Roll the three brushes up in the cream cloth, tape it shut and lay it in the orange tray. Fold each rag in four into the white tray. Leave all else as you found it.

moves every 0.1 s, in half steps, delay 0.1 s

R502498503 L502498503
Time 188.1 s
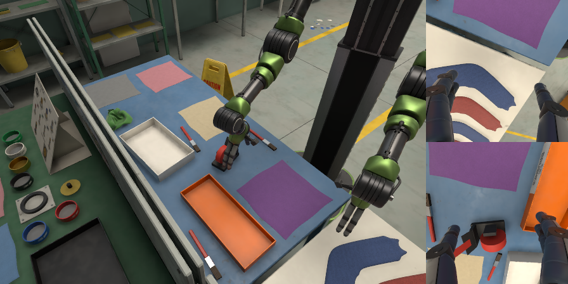C546 R521696426500600500439500421126t500425646i512574647m488574647e560610477 L609696359500600500561500579126t500575645i512426647m488426647e648610410

B502501505
B507505517
B514510533
B520515548
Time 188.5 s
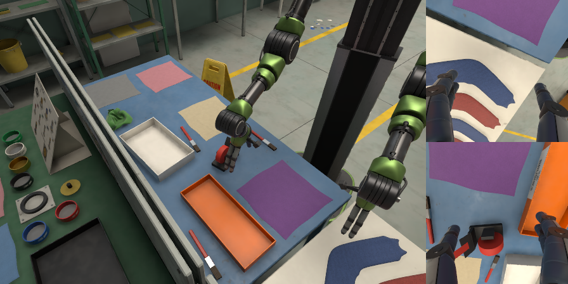C546 R523696423500600500441500419126t500425646i512574647m488574647e561610474 L612696358500600500559500581126t500575645i512426647m488426647e650610408

R506498491 B524519560
B527522567
B528522569
B527521567
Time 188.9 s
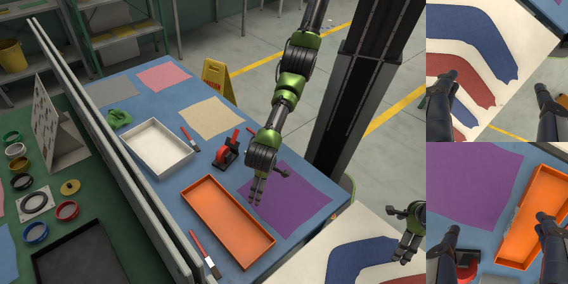C546 R543696383500600500457500410126t500425646i512574647m488574647e569609445 L643696336500600500543500590126t500575645i512426647m488426647e668609396

B524518560
B519515549
B513510534
B507505517
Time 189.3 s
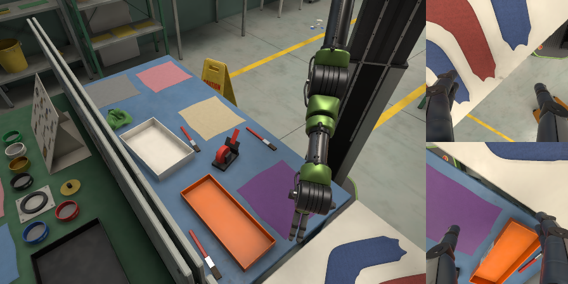C546 R565696357500600501472500404126t500425646i512574647m488574647e583610419 L671697325500600500528500596126t500575645i512426647m488426647e689610388

hold
hold
hold
hold
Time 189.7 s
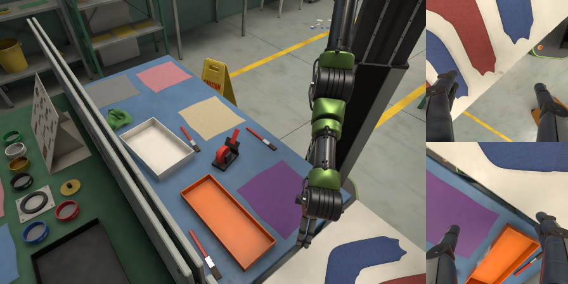C546 R569696353500600500474500403126t500425646i512574647m488574647e586610414 L676696324500600500526500597126t500575645i512426647m488426647e692610386

hold
hold
hold
hold
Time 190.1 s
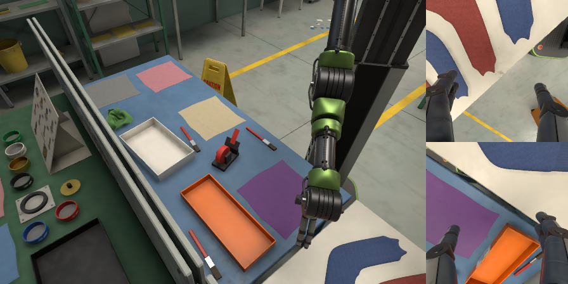C546 R569696352500600500474500403126t500425646i512574647m488574647e585610414 L676696324500600500526500597126t500575645i512426647m488426647e692610386

hold
R498496501497498499500 L497496502498502501500
R497494495495494496500t500501500 L493494500498506504500t500499500i500501500m500501500
R495490484490490495500t500506502i500496501m500496501 L487492494494514509500t500493503i500505502m500505502
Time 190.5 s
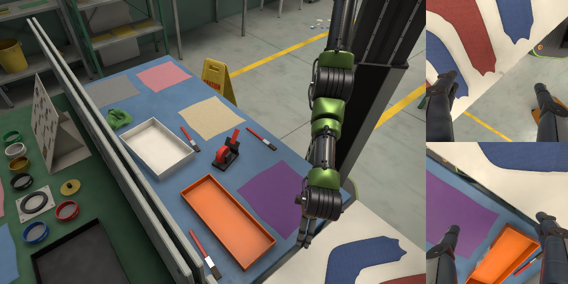C546 R569696352500600500475500403126t500425646i512574647m488574647e585610414 L675696324500600500526500597126t500575645i512426647m488426647e692610386

R492488477485484491500t500503500i500497500m500497500 L480490491491522513500t500497500i500503500m500503500
R490484469481478488500t500507503i500494502m500494502 L474486488488530515500t500493503i500506502m500506502
R485480465478474488500t500518504i500486504m500486504 L469482489486534516500t500483504i500513504m500513504
R484476463475472487500t500501500i500499500m500499500 L466480488485536517500t500499500i500499500m500499500
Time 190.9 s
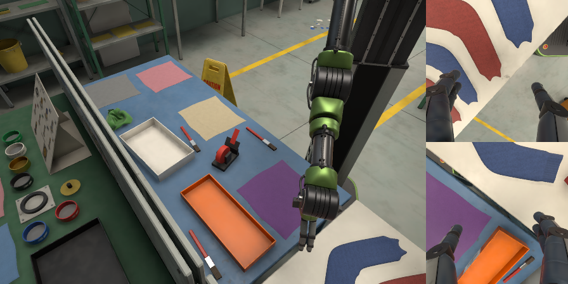C546 R568695348505600493483494402123t500430647i512570647m488570647e584609414 L672695322494600496536506593123t500570647i512430647m488430647e692612388

R482476464475470487500t500509502i500493502m500493502 L466478488485536517500t500492501i500506501m500506501
R483474466476470489500t500491496i500505497m500505497 L467478493486538516500t500509496i500495497m500495497
R481472467477470491500t500498499i500502499m500502499 L468474494486540516500t500504497i500498498m500498498
R480472468476468492500t500510501i500493501m500493501 L470474498485540514500t500504497i500498498m500498498
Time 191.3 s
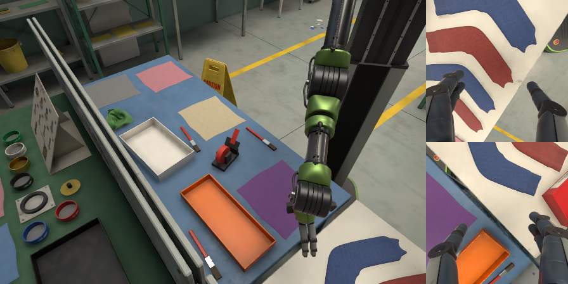C546 R565690340517597480501479402111t500436648i512564649m488564649e582608414 L665691319481598490556519580113t500565648i512435648m488435648e691615392

R481470470477468493500t500500498i500499498m500499498 L471472499485540514500t500499499i500501499m500501499
R480470472478466495500i500500498m500500498 L472472501486540511500t500497499i500503499m500503499
R480468475478466495500t500495497i500502498m500502498 L472470504488540510500t500496499i500503499m500503499
R477468479479466497500t500500499 L474470504486540509500t500496500i500504500m500504500
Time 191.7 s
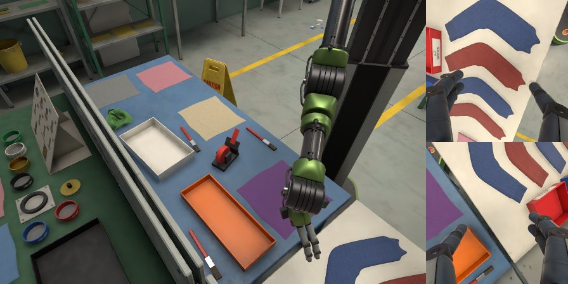C546 R562686334526592471518466408109t500436646i512563647m488563647e579608414 L660686319471595488572530563112t500565646i512436647m488436647e691618396

R476468480479466497500t500509501i500493501m500493501 L477470508486540509500t500494501i500505501m500505501
R477468482480466498500t500502500i500498500m500498500 L479468511486540509500t500481502i500515502m500515502
R475468483481466500500t500503499i500496499m500496499 L480466513487542506500t500496500i500504500m500504500
R474468486482464502500t500501499i500498499m500498499 L484466515487542506500i500502499m500502499
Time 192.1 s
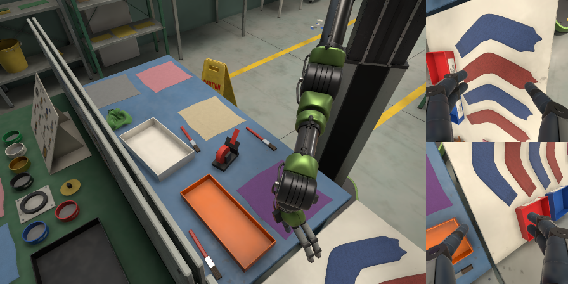C546 R558681330533588467533456417102t500441647i512560647m488560647e577607414 L656682319464593488582537544099t500558646i512441648m488441648e691621400

R472466489482464502500t500503499i500497499m500497499 L485466517488542503500t500497499i500502499m500502499
R470466490483464503500t500504500i500497500m500497500 L488468519488542503500t500501499i500500499m500500499
R470466493483464503500t500514501i500489501m500489501 L488466519487542501500t500493500i500505500m500505500
R468468494484462505500t500503500i500496500m500496500 L491466520487542501500t500502500i500501500m500501500
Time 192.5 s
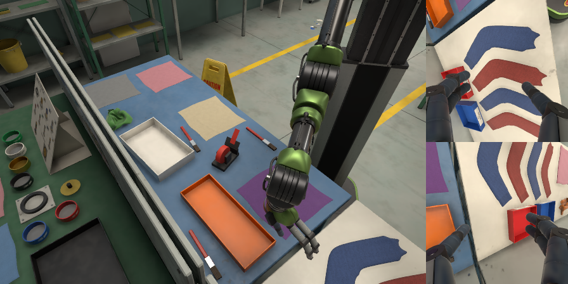C546 R552675328540585466552448433096t500444645i512557646m488557646e574605414 L653676322459591491589542517090t500553646i512446647m488446647e691623404

R467468497485462507500t500508500i500493500m500493500 L492464521487542499500t500499500i500503500m500503500
R467468500486462509500t500517499i500486500m500486500 L496464524487542499500t500495500i500504500m500504500
R463468502485462510500t500501500i500498500m500498500 L497464525488542496500t500498500i500503500m500503500
R462468503486462511500t500496500 L500464526487540494500t500493500i500506500m500506500
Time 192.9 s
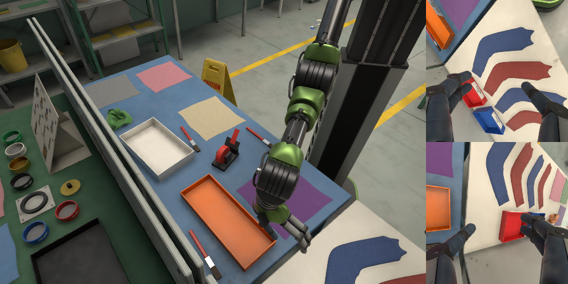C546 R547670327545584468568445451070t500458646i512545647m488545647e571604414 L651670326458590495590542491083t500550646i512450647m488450647e692626409

R460470504489462512500t500493500i500503500m500503500 L504464528487540494500t500483499i500514500m500514500
R458470505490462514500 L507464529487540494500t500496500i500503500m500503500
R457470506491462515500t500502500i500497500m500497500 L508464528487542491500t500488498i500511499m500511499
R455470507491462515500t500508500i500494500m500494500 L511464529486540490500t500507500i500497500m500497500
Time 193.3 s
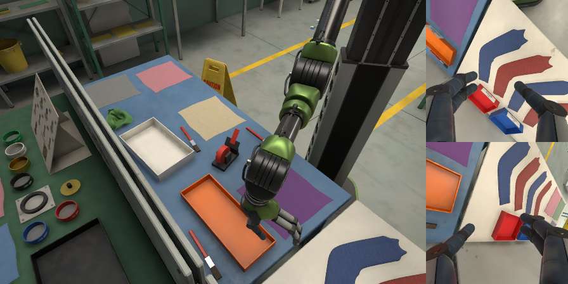C546 R539665327546585473580447472078t500452646i512547647m488547647e569603414 L651664330460592498587537466065t500540646i512458647m488458647e693628413

R452470509492462517500t500503500i500498500m500498500 L514462529488540489500t500504500i500499500m500499500
R448470512493462519500t500507500i500495500m500495500 L516462530487540487500
R447468514494462520500t500516498i500487499m500487499 L516460530487540487500t500499500i500501500m500501500
R445468514494462520500t500504500i500497500m500497500 L521460529486538485500t500499500
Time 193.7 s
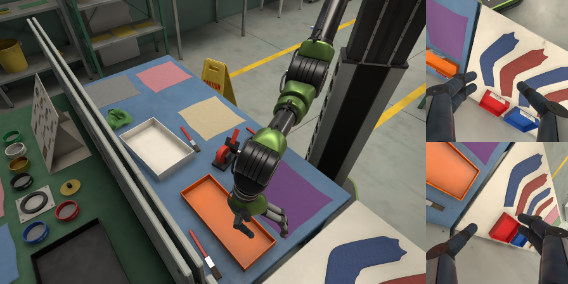C546 R530660328543588479589455494067t500458646i512543647m488543647e566602414 L654657335467594500578527443069t500543646i512458647m488458647e694630418

R443468515495464522500t500511498i500490499m500490499 L524460530486538485500t500496500i500504500m500504500
R441468516498464523500t500494500i500503500m500503500 L525460529487538482500t500492499i500507499m500507499
R440468517499464524500t500497500i500499500m500499500 L526458531485536481500t500497500i500503500m500503500
R438468518500464526500i500502500m500502500 L530456528485536481500t500493499i500505499m500505499
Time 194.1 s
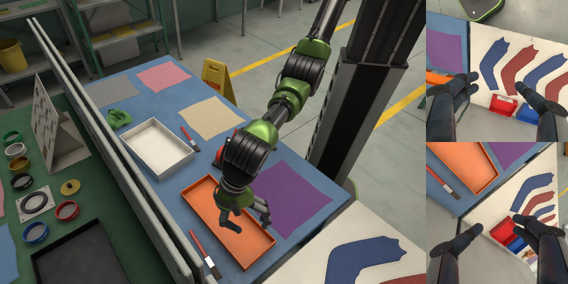C546 R520655330535592486593467515052t500466645i512535646m488535646e563600415 L657651340476597498565515425059t500538645i512462646m488462646e695632423

R435468520500464526500t500500501i500498500m500498500 L533456529487534480500t500485497i500512498m500512498
R434466518501466528500t500501500 L534456528486534478500t500496500i500503500m500503500
R432464519503466527500t500503500i500496500m500496500 L535456530486532478500t500490498i500509499m500509499
R432462519504468528500t500509498i500494499m500494499 L537454529486530478500t500506502i500498501m500498501
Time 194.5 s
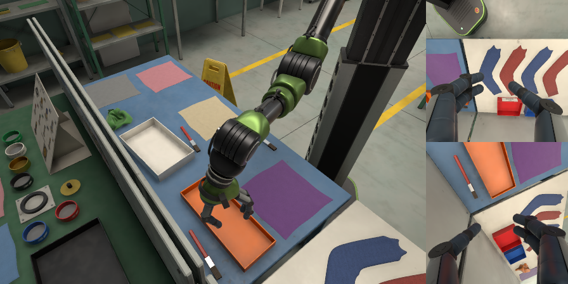C546 R508650333523597492592481535054t500464645i512535647m488535647e560599416 L663643344487599494549501413043t500529644i512469646m488469646e697633427

R430462521504468528500t500503500i500497500m500497500 L539454528486530478500t500503501i500500501m500500501
R436464519505470527500t500507499i500495499m500495499 L537456524488526477500
R442466517504474526500t500509499i500492499m500492499 L534460524489522479500
R457472515506482520500t500502500i500499500m500499500 L528470518492516484500
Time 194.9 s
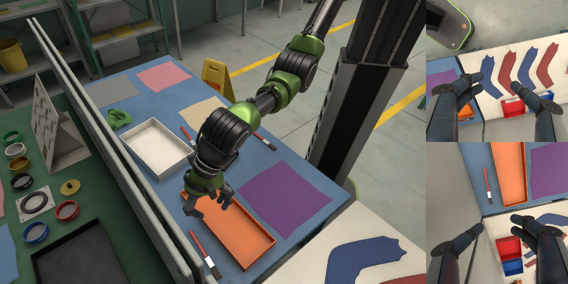C546 R496645336508600498586494551043t500470645i512530646m488530646e557598416 L669636348499599487533488406046t500532645i512469647m488469647e698635432

R471480511504488514500t500496501i500502501m500502501 L520480513494512490500
hold
Rt500496501
hold
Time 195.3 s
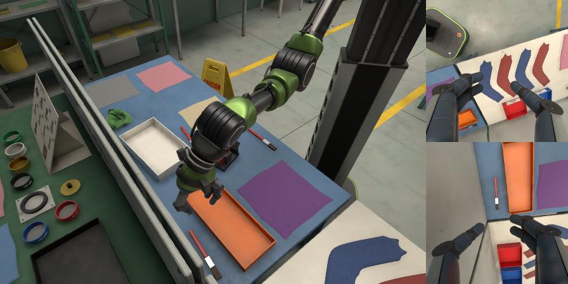C546 R490642338501600501582499557043t500470645i512530646m488530646e556597417 L672633350504599484526483405046t500532645i512469647m488469647e699635434

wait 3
R505496504 L505498504
R508494505
hold
hold
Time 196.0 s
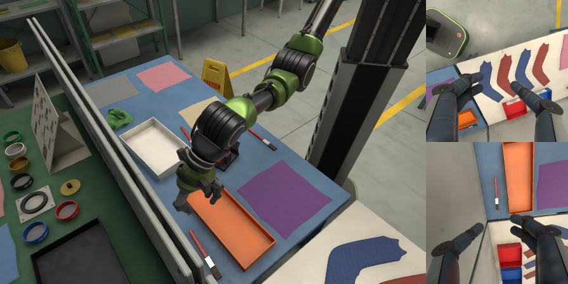C546 R490642338500600501582499557045t500468646i512530647m488530647e556597417 L672632350504599484526483405046t500532645i512469647m488469647e700635434

R504498502
hold
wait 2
R502502503 L504504502
R504512502e499512498 L504514502e498514497
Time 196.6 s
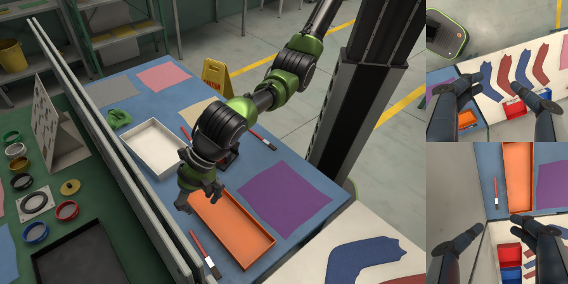C546 R491641338500600501582499557045t500468646i512530647m488530647e557598417 L672632350504599484526483405046t500532645i512469647m488469647e700635434

R504524502e499526498 L504526502e498526497
R504536502e499538498 L503536501e497540495
R503544501e499544498 L503544501e498546497
R501554502e499548498 L503556501e500552500
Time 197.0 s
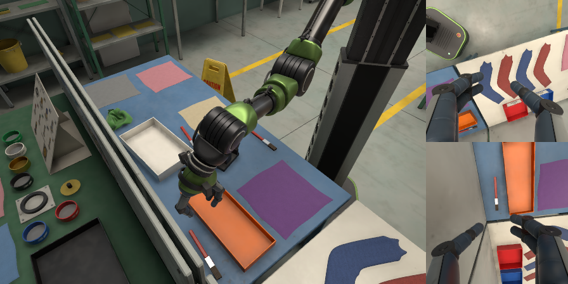C546 R491646338500600500582499557045t500468646i512530647m488530647e557602417 L672637350504599484526483405046t500532645i512469647m488469647e700639434

R501562502e499552498 L502566503e503556505
R502560503e499554498 L502564503e502556503
R504556502e499554498 L502558503e500554500
R504552502e501552497 L503552501e498554497
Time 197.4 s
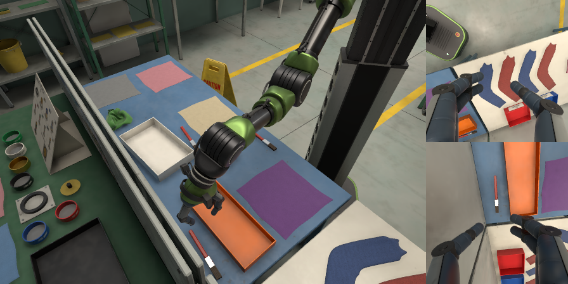C546 R491657338500600500582499557045t500468646i512530647m488530647e557611417 L672648351504599484526483405046t500532645i512469647m488469647e700648435

R503550501e501550497 L503552501e497552495
R503552501e499550498 L503552501e498552497
R503552501e499550498 L503554501e499552498
R504550502e499550498 L504552502e498552497
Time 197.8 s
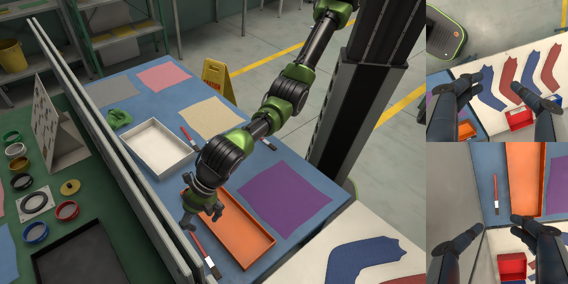C546 R491666338500600500582500557045t500468646i512530647m488530647e557620417 L672657350504599484526483405046t500532645i512469647m488469647e700658435

R502550503e499552498 L502552503e499554498
R502552503e499552498 L502554503e499554498
R502552503e499552498 L501552502e498554497
R504552502e499552498 L503554501e498554497
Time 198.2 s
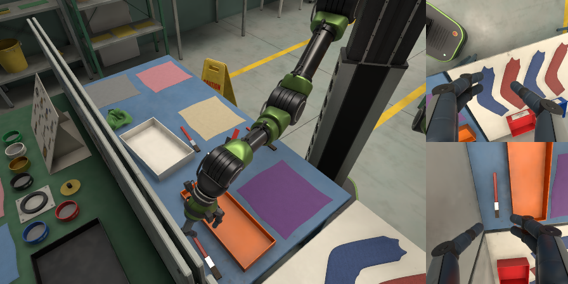C546 R491674338500600500582499557045t500468646i512530647m488530647e557629417 L672665351504599484526483405046t500532645i512469647m488469647e700667435

R503552501e499552498 L503554501e498554497
R503552501e499552498 L503556501e499554498
R503552501e499552498 L504554502e499554498
R504550502e499552498 L502552503e498554497
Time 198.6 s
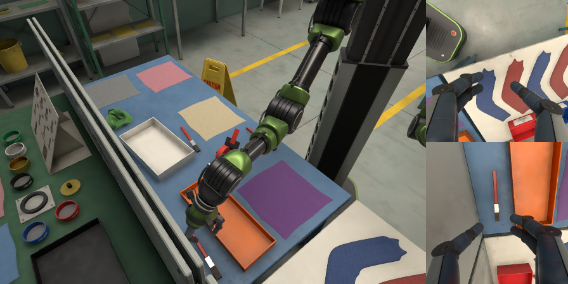C546 R491685338500600500582499557045t500468646i512530647m488530647e557639417 L672676350504599484526483405046t500532645i512469647m488469647e700676435

R504552502e499552498 L502554503e498554497
R502552503e499552498 L501554502e498554497
R501552502e499552498 L503554501e498554497
R501554502e499552498 L503554501e498554497
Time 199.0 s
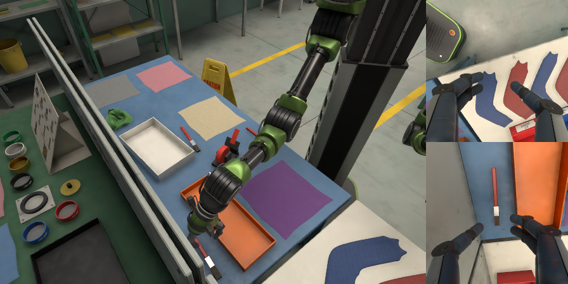C546 R491694338500600501582499557045t500468646i512530647m488530647e557648417 L672686351504599484526483405046t500532645i512469647m488469647e700686435

R503552501e499552498 L503554501e498554497
R503550501e499552498 L501552502e498554497
R504544502e499552498 L501546502e496552493
R502536503e499548498 L501536502e494548490
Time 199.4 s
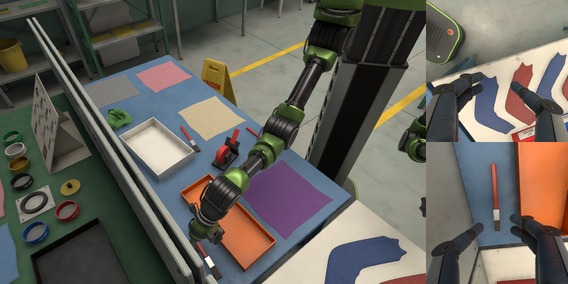C546 R491704338500600500582499557045t500468646i512530647m488530647e557658417 L672695351504599484526483405046t500532645i512469647m488469647e700695435

R501524502e499534498 L503526501e495536492
R501512502
hold
R504500502 L504502502
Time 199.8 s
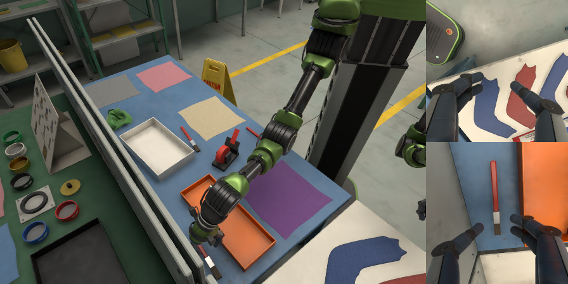C546 R491708338500600500582499557045t500468646i512530647m488530647e556664417 L672699350504599484526483405046t500532645i512469647m488469647e699702434

hold
hold
L501502502
hold
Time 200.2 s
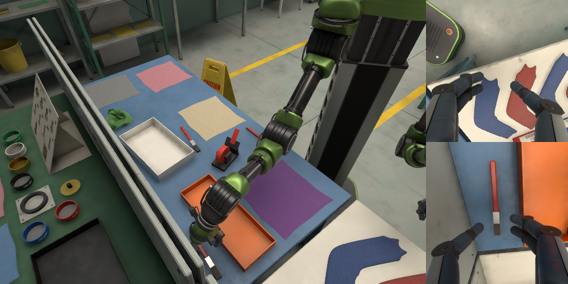C546 R491708338500600501582499557045t500468646i512530647m488530647e556665417 L672699351504599484526483405046t500532645i512469647m488469647e700702434

R501500502t500501500i500499500m500499500
R501504502
R500510504
R498520508498502501500t500508498i500494499m500494499
